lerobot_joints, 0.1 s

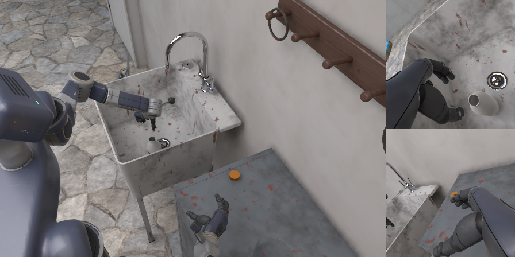R joints 68 70 -123 104 8 7 120, 442 -61 1024, -6 89 -45, 100 9 4, 94, tips 15 -7 124, 21 101 125, 4 101 125, -13 102 122, -28 101 104. L joints 64 70 -117 67 45 -77 125, 436 522 855, 0 0 -100, 18 -98 0, 58, tips 15 -10 124, 24 -83 126, 6 -83 126, -10 -40 66, -21 -39 60. Torso joints 689. Camera 212 -541 2002, 26 61 -75, 91 -41 -3
{"right_j1.pos": 68.5, "right_j2.pos": 69.6, "right_j3.pos": -123.1, "right_j4.pos": 104.0, "right_j5.pos": 8.5, "right_j6.pos": 7.3, "right_j7.pos": 120.2, "right_grip.pos": 98, "right_thumb_x.pos": 14.9, "right_thumb_y.pos": -7.5, "right_thumb_z.pos": 124.1, "right_index_x.pos": 20.7, "right_index_y.pos": 101.5, "right_index_z.pos": 125.2, "right_middle_x.pos": 3.9, "right_middle_y.pos": 101.5, "right_middle_z.pos": 125.3, "right_ring_x.pos": -12.7, "right_ring_y.pos": 102.1, "right_ring_z.pos": 121.7, "right_little_x.pos": -27.7, "right_little_y.pos": 100.8, "right_little_z.pos": 104.2, "left_j1.pos": 63.9, "left_j2.pos": 70.4, "left_j3.pos": -117.0, "left_j4.pos": 67.4, "left_j5.pos": 44.6, "left_j6.pos": -76.5, "left_j7.pos": 125.4, "left_grip.pos": 60, "left_thumb_x.pos": 15.1, "left_thumb_y.pos": -10.3, "left_thumb_z.pos": 124.3, "left_index_x.pos": 24.1, "left_index_y.pos": -83.4, "left_index_z.pos": 125.5, "left_middle_x.pos": 6.1, "left_middle_y.pos": -83.4, "left_middle_z.pos": 125.7, "left_ring_x.pos": -10.1, "left_ring_y.pos": -40.2, "left_ring_z.pos": 66.1, "left_little_x.pos": -21.4, "left_little_y.pos": -38.7, "left_little_z.pos": 59.6, "t1.pos": 688.9}

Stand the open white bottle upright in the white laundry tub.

{"right_j1.pos": 68.5, "right_j2.pos": 69.7, "right_j3.pos": -123.1, "right_j4.pos": 104.1, "right_j5.pos": 8.5, "right_j6.pos": 7.2, "right_j7.pos": 120.2, "right_grip.pos": 98, "right_thumb_x.pos": 14.8, "right_thumb_y.pos": -7.5, "right_thumb_z.pos": 124.1, "right_index_x.pos": 20.7, "right_index_y.pos": 101.5, "right_index_z.pos": 125.2, "right_middle_x.pos": 3.9, "right_middle_y.pos": 101.5, "right_middle_z.pos": 125.3, "right_ring_x.pos": -12.7, "right_ring_y.pos": 101.9, "right_ring_z.pos": 121.7, "right_little_x.pos": -27.7, "right_little_y.pos": 101.0, "right_little_z.pos": 104.5, "left_j1.pos": 66.0, "left_j2.pos": 75.6, "left_j3.pos": -114.4, "left_j4.pos": 73.7, "left_j5.pos": 47.6, "left_j6.pos": -81.2, "left_j7.pos": 123.9, "left_grip.pos": 61, "left_thumb_x.pos": 15.2, "left_thumb_y.pos": -10.4, "left_thumb_z.pos": 124.3, "left_index_x.pos": 24.1, "left_index_y.pos": -84.2, "left_index_z.pos": 125.4, "left_middle_x.pos": 6.1, "left_middle_y.pos": -84.2, "left_middle_z.pos": 125.7, "left_ring_x.pos": -10.2, "left_ring_y.pos": -40.0, "left_ring_z.pos": 65.8, "left_little_x.pos": -21.2, "left_little_y.pos": -38.8, "left_little_z.pos": 59.7, "t1.pos": 688.2}
